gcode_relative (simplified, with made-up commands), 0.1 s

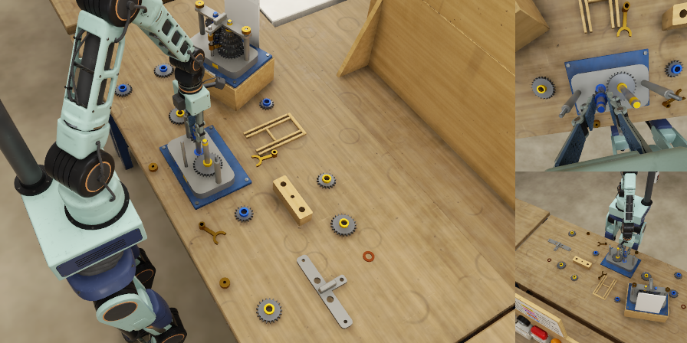R 365 176 137, -1 -1 -100, 10 -99 0, 26. Base. Camera 22 -751 1301, 30 50 -81, 86 -51 0

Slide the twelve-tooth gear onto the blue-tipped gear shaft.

G91 G1 X-0.1 Y0.0 Z-14.8 A0.0 B0.0 C0.0 S0.3
